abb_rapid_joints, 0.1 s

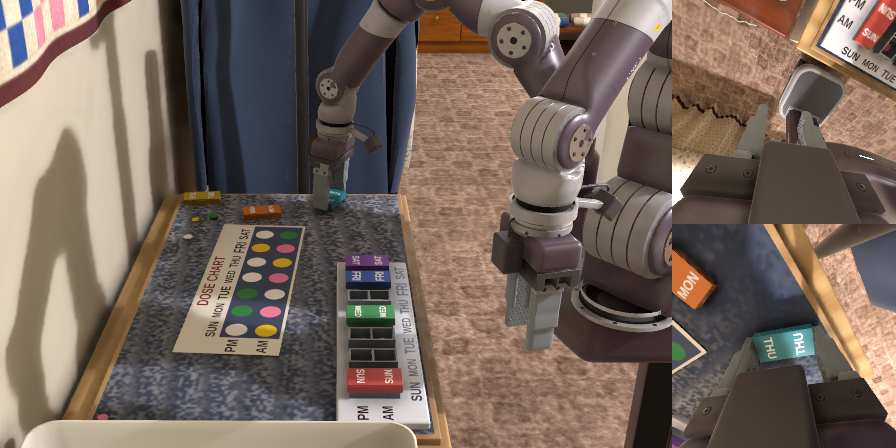R joints 29 29 23 92 0 32 -5, 435 -396 815, 7 -4 -100, -41 -91 0, 69. L joints 40 -17 11 137 0 49 -26, 213 315 963, 0 0 -100, 25 -97 0, 40. Torso joints 602. Base. Camera 430 1117 1466, 0 -90 -43, -100 0 0
T_ROB_R: MoveAbsJ [29.0,28.6,23.0,92.2,0.2,31.7,-4.7], vmax, fine, tool0;
T_ROB_R: g_MoveTo 69.4;
T_ROB_L: MoveAbsJ [40.1,-17.0,10.7,137.4,0.2,48.6,-25.9], vmax, fine, tool0;
T_ROB_L: g_MoveTo 40.2;
Set_torso [602.1];
Set_base [0.0,0.0,0.0];

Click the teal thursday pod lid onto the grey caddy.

T_ROB_R: MoveAbsJ [24.8,23.8,23.6,96.6,-1.1,31.6,5.5], vmax, fine, tool0;
T_ROB_R: g_MoveTo 59.4;
Set_base [0.0,0.1,0.0];
